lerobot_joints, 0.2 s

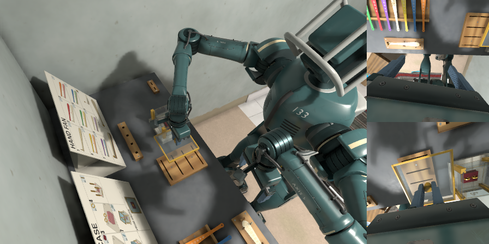R joints 95 34 -97 103 -88 84 58, 449 -113 928, 1 1 -100, 19 -98 -1, 19. L joints 115 52 -87 130 116 -97 80, 307 172 1070, 0 0 -100, 0 -100 0, 110. Torso joints 370. Base. Camera 622 386 1768, -22 -55 -81, -95 32 4
{"right_j1.pos": 94.7, "right_j2.pos": 33.8, "right_j3.pos": -97.4, "right_j4.pos": 102.6, "right_j5.pos": -87.8, "right_j6.pos": 83.8, "right_j7.pos": 57.7, "right_grip.pos": 17, "left_j1.pos": 115.1, "left_j2.pos": 52.1, "left_j3.pos": -87.5, "left_j4.pos": 129.8, "left_j5.pos": 116.3, "left_j6.pos": -96.9, "left_j7.pos": 79.7, "left_grip.pos": 100, "t1.pos": 370.2, "forward.pos": 0.0, "left.pos": 0.0, "turn_left.pos": 0.0}

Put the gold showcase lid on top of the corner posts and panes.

{"right_j1.pos": 95.0, "right_j2.pos": 42.7, "right_j3.pos": -97.5, "right_j4.pos": 106.6, "right_j5.pos": -88.0, "right_j6.pos": 84.6, "right_j7.pos": 52.8, "right_grip.pos": 10, "left_j1.pos": 115.1, "left_j2.pos": 52.1, "left_j3.pos": -87.5, "left_j4.pos": 129.8, "left_j5.pos": 116.3, "left_j6.pos": -96.9, "left_j7.pos": 79.7, "left_grip.pos": 100, "t1.pos": 370.1, "forward.pos": 0.0, "left.pos": 0.0, "turn_left.pos": 0.0}
